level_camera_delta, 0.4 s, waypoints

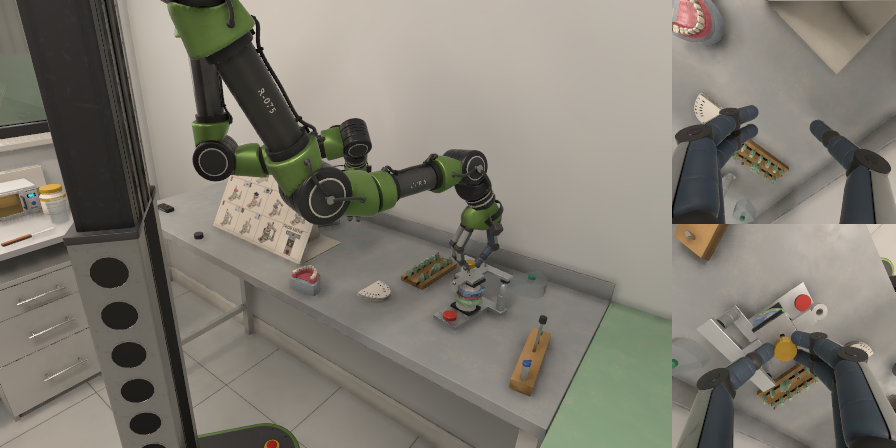R 313 497 891, -9 100 -2, -97 -9 -21, 17, tips 0 -18 145, 12 16 146, -12 16 147. L 56 478 1148, 0 100 0, 10 0 99, 56, tips 0 37 146, 12 -36 146, -12 -36 147. Base. Camera 639, 0 41 91, 100 0 0

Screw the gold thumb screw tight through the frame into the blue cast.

R502500498500500500486t500507498i500495499m500492497 L501500501500500500501t500500500i500499500m500500500 B500501500
